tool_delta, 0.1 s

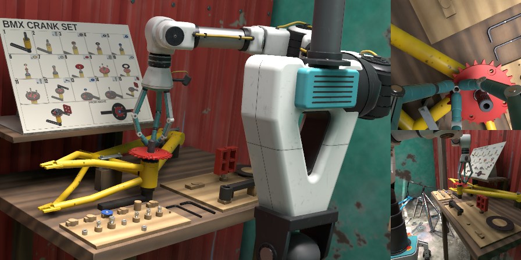R -74 385 1525, 0 100 0, -13 0 -99, 8, tips 0 -9 199, 9 6 199, -9 6 199. Base. Camera 531, 2 22 98, 99 -11 0

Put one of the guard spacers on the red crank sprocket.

R500500502500500500492t500503499i495497498m506498498
